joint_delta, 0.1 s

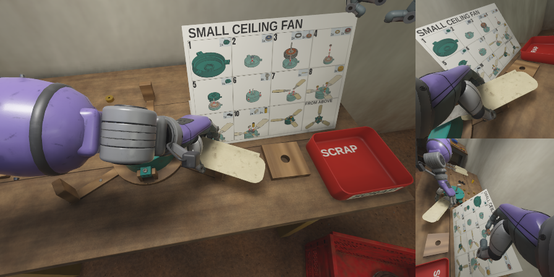R joints 101 75 -41 98 108 -89 -25, 463 -332 322, 0 0 -100, 61 79 0, 16, tips 17 25 106, 17 69 108, 6 44 74, -10 40 66. L joints 111 35 -106 129 36 -53 86, 397 -50 87, -11 -25 -96, -86 52 -4, 62, tips 16 -8 125, 21 -88 125, 4 -82 125, -13 -80 122. Torso joints 410. Base. Head -9 55. Camera 165 -12 479, 57 -9 -82, -16 -99 0

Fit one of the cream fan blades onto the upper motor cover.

R500500500500500500500501t500500500i500500500m500500500r500500500 L488500498495486503502485t501487499i500511500m500501500r500500500 B500500500
